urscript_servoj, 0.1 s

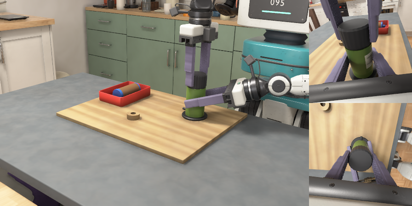R joints 127 12 -131 89 -49 65 144, 479 -77 131, 0 0 -100, -100 0 0, 59. L joints 56 37 -83 106 -127 13 7, 484 -87 64, 37 -88 -31, -92 -39 0, 57. Torso joints 304. Base. Camera 1311 499 431, -70 -62 -35, -67 74 1
servoj([2.2231, 0.2094, -2.2942, 1.5536, -0.8502, 1.1353, 2.5076]) # right
rq_move(138) # right
servoj([0.9691, 0.6412, -1.4422, 1.8495, -2.2192, 0.2189, 0.1275]) # left
rq_move(141) # left
set_torso([0.304])
set_base([0.000, 0.000, 0.0000])

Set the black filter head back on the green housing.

servoj([2.2376, 0.1950, -2.3192, 1.5546, -0.8241, 1.1180, 2.6430]) # right
rq_move(157) # right
servoj([0.9183, 0.6406, -1.3904, 1.8600, -2.2604, 0.2423, 0.1418]) # left
rq_move(161) # left
set_base([0.000, 0.000, 0.0002])
